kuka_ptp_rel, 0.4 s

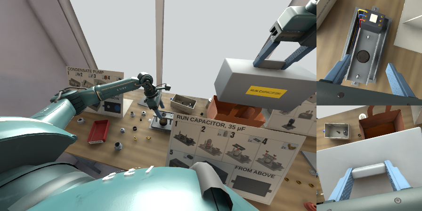R joints 123 37 -95 89 -76 93 45, 512 -169 1293, 30 4 -95, 12 -99 0, 59. L joints 60 45 -66 94 -96 76 -37, 496 160 975, 6 -38 -92, -98 -17 1, 70. Torso joints 486. Base. Head 21 44. Camera 106 29 1418, 67 26 -69, 36 -93 0

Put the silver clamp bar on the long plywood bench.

R: PTP_REL {A1 -0.02, A2 -0.02, A3 -0.01, A4 -0.05, A5 -0.01, A6 -0.01, A7 -0.03}
R: GRIP(49.6)
L: PTP_REL {A1 0.65, A2 -2.44, A3 0.14, A4 -3.83, A5 1.01, A6 0.06, A7 -4.28}
